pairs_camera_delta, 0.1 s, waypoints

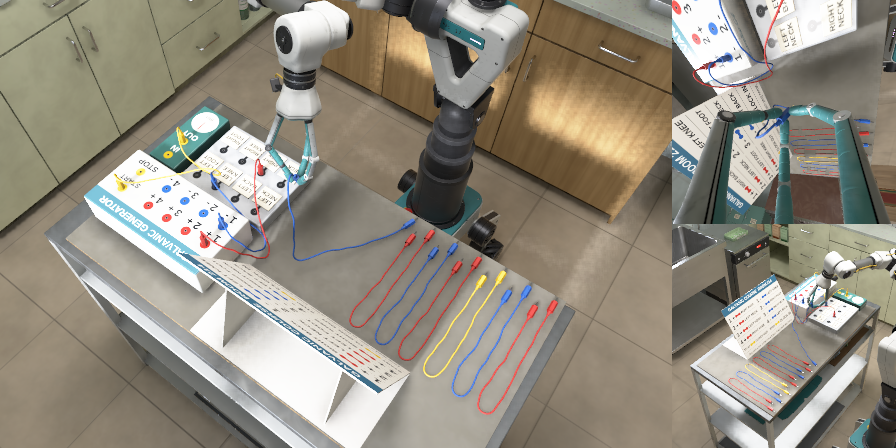R -80 -95 1191, -6 80 60, 99 -3 14, 11, tips 0 -9 198, 13 8 198, -9 6 198. Base. Camera 1157, 1 -55 -84

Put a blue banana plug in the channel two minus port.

position x=-96 y=+2 z=-13 rotation rx=-8.3 ry=-5.6 rz=+0.2 grip=-10 thumb thumb_x=+0 thumb_y=+14 thumb_z=-5 index index_x=-20 index_y=-13 index_z=-9 middle middle_x=+18 middle_y=-12 middle_z=-8 | base forward=+0 left=+0 turn_left=+0.0
